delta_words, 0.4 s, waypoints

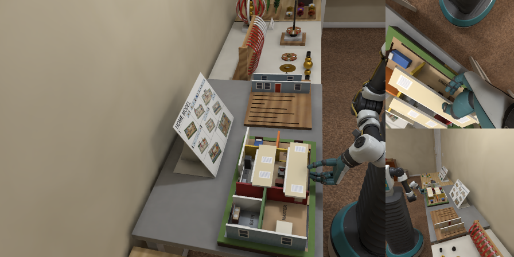R 334 970 890, -92 27 26, 26 96 -8, 26, tips 15 26 125, 24 67 125, 6 67 125, -10 40 66, -22 39 60. Base. Camera 1078, -7 62 78, 99 12 0

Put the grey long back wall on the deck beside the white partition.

R left 21 down 1 away 7 open 1t500500500m499500500l500501500 B500500500
